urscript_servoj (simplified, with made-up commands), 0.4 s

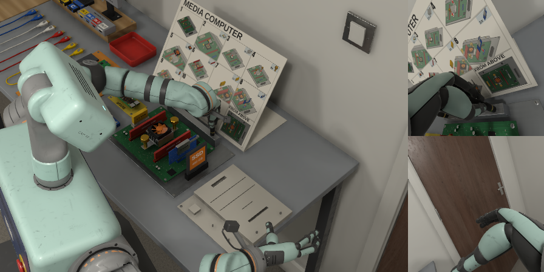R joints 1 14 -12 144 11 -72 111, 440 -177 257, 72 60 -34, 67 -73 11, 81, tips 13 -10 103, 18 89 104, 3 90 105. L joints 45 54 -48 96 61 -106 124, 537 329 84, 0 1 -100, -70 -71 -1, 1, tips 13 -33 104, 18 -48 106, 3 -45 105. Torso joints 290. Base. Camera -85 -733 1306, 34 61 -72, 88 -48 1
right: servoj([0.0095, 0.2377, -0.2073, 2.5073, 0.1895, -1.2553, 1.9411])
right: rq_move(0)
right: set_thumb([0.013, -0.010, 0.103])
right: set_index([0.018, 0.089, 0.104])
right: set_middle([0.003, 0.090, 0.105])
left: servoj([0.7842, 0.9432, -0.8383, 1.6736, 1.0733, -1.8452, 2.1647])
left: rq_move(252)
left: set_thumb([0.013, -0.033, 0.104])
left: set_index([0.018, -0.048, 0.106])
left: set_middle([0.003, -0.045, 0.105])
set_torso([0.290])
set_base([0.000, 0.000, 0.0000])

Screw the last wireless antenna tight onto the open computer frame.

right: servoj([0.0099, 0.2376, -0.2075, 2.5030, 0.1878, -1.2529, 1.9412])
left: servoj([0.7348, 1.1789, -0.8915, 1.6931, 1.1108, -0.9852, 1.0002])
left: rq_move(255)
left: set_thumb([0.013, -0.041, 0.100])
left: set_index([0.017, -0.038, 0.102])
left: set_middle([0.003, -0.042, 0.104])
set_base([0.000, 0.000, -0.0001])
